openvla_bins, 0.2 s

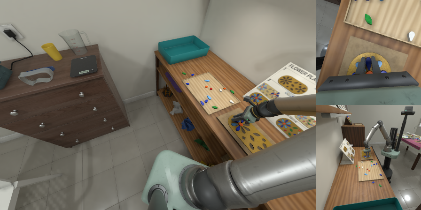R 492 85 672, -22 36 91, 70 -59 40, 18. Base. Camera 640, 0 -57 -82

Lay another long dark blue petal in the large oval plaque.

128 130 131 128 128 128 33 128 128 128
